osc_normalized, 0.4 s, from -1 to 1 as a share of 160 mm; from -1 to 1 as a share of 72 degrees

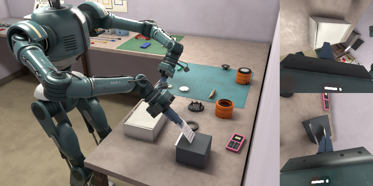R 658 -119 148, 77 2 -64, 64 3 77, 0. L 487 95 142, -14 -58 -81, 5 -82 58, 0. Base. Camera 924 -888 738, -42 76 -49, 89 46 -5

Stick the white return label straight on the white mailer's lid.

[-0.481, 0.270, 0.167, 0.001, 0.001, 0.008, 1.00, 0.000, 0.000, 0.000, 0.000, 0.000, 0.000, 0.99, 0.000, 0.000, 0.000]
